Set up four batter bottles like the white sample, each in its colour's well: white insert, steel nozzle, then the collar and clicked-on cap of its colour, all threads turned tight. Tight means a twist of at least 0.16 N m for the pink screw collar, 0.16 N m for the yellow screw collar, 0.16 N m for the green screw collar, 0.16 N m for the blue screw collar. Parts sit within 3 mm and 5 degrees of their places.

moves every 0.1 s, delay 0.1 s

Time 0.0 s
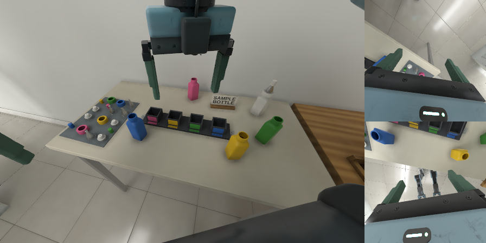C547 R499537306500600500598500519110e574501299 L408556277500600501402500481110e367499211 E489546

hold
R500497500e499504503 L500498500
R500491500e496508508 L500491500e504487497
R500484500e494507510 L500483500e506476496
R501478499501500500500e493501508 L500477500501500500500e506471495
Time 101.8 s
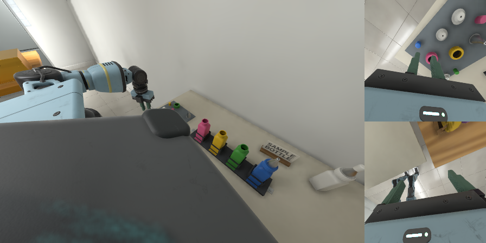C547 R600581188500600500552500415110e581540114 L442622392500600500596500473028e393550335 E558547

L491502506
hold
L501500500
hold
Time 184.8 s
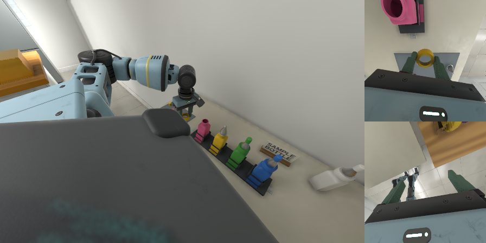C547 R600581188500600500552500415110e581540114 L504608361500600500413500451043e426545358 E558547

L539470474500496499500
L539472474499495499500
L540472474500495500500
L542476472500496500500
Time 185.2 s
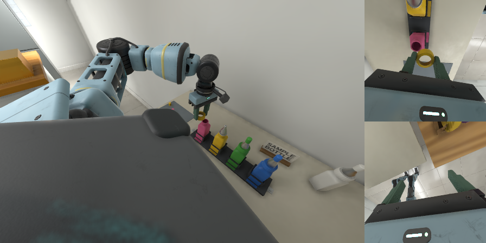C547 R600581188500600500552500415110e581540114 L521595350500600500416500445043e443538362 E558547

L543483470500496500500e550483499
L540492472500496500500e547485496
L534499477500497499500
L522504485500498499500
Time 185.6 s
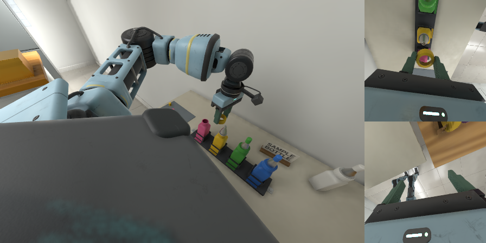C547 R600582188500600500552500415110e581540115 L539589337499600500420499440043e464532362 E558547

L509503494
L502500499
hold
hold
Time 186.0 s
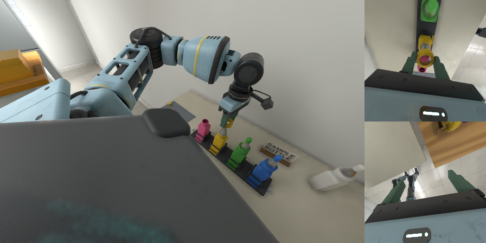C547 R600582188500600500552500415110e582540114 L543590335500600500421500439043e471531361 E558547

L500516500
L500531500
L500532500
L500525500
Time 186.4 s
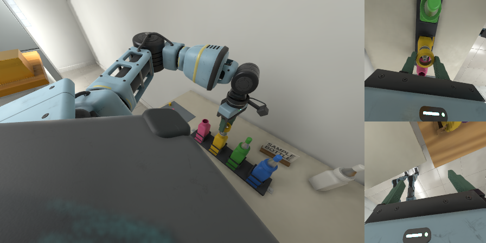C547 R600582188500600500552500415110e581540114 L543600335500600500421500439043e472536361 E558547

L500520500
L500515500
L500508500
hold
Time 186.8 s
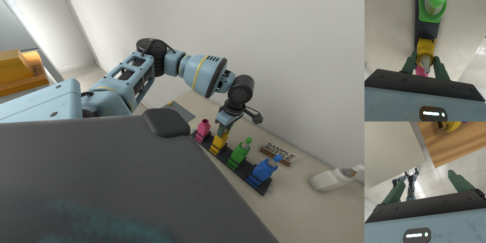C547 R600582188500600500552500415110e582540115 L543606335500600500420500439043e473539362 E558547

L499504500
hold
L499504500499503500500
L499504500499521500500e500499500
L499504500500541501500e501498500
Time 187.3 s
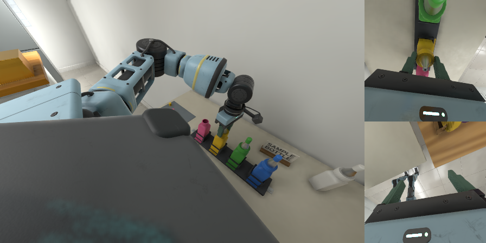C547 R600582188500600500552500415110e582540115 L543606335500600500419500441043e472539362 E558547

L499504500500550501500e501500500
L499504500499552501500e501503500
L499504500499552500500e500502500
L499503500500552500500
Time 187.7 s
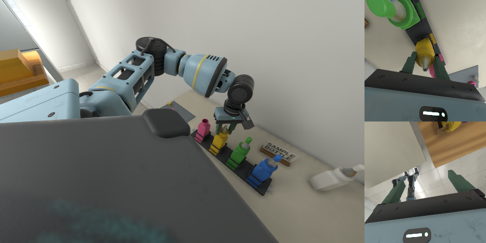C547 R600581188500600500552500415110e581540115 L543606335500600500401500514043e473538362 E558547

L499503500500552501500
L500503500499552501500
L500503500499552501500e500500500
L500503499499552501500
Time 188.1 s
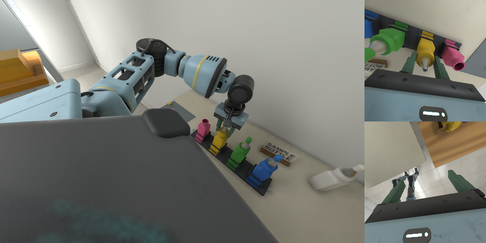C547 R600581188500600500552500415110e581540114 L543606335500600500439500580043e473538362 E558547

L500503499499552501500
L500503499499552501500e501500500
L500503499499552501500
L500503499499552501500
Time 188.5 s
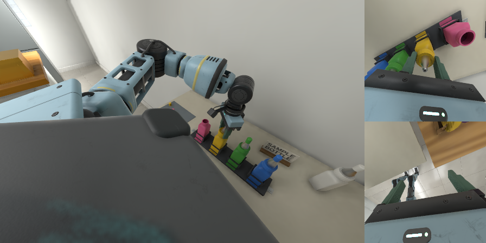C547 R600581188500600500552500415110e582540114 L543606335500600501513499599043e473538362 E558547

L499503499499552501500
L499503500499552501500e500501500
L499503500499552501500
L499503499499552501500
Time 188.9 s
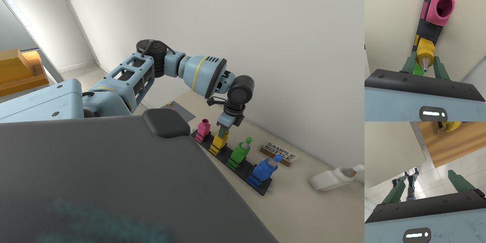C547 R600581188500600500552500415110e581540114 L543606335500600501572499569043e472539362 E558547

L499503499499552501500e500500500
L499503499499552501500
L499503499499552501500
L499503499500552501500e501501500
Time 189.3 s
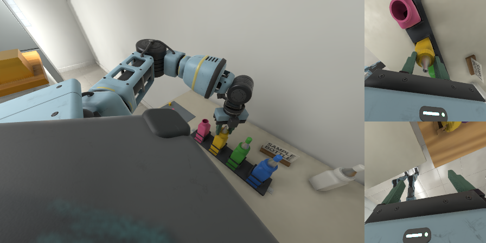C547 R600581188500600500552500415110e581540114 L543606335501600500600499498043e472539362 E558547

L499503499500552501500
L499503499500552501500
L499503500499552501500e500500500
L499503500499552501500
